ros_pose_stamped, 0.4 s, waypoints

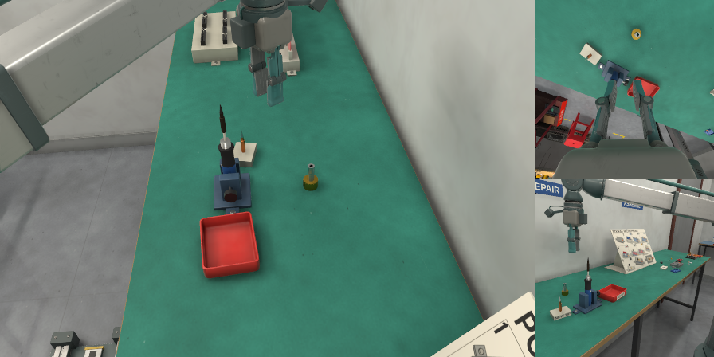R 767 -613 220, 0 0 -100, -86 -52 0, 26. Camera 149 -584 604, 73 -2 -68, -7 -100 -5
pose: {position: {x: 0.7673, y: -0.6126, z: 0.2196}, orientation: {x: 0.871, y: -0.491, z: 0.001, w: 0.001}}
gripper: {position: 0.0265}

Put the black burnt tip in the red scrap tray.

pose: {position: {x: 0.7671, y: -0.5369, z: 0.2170}, orientation: {x: 0.874, y: -0.486, z: 0.000, w: 0.001}}
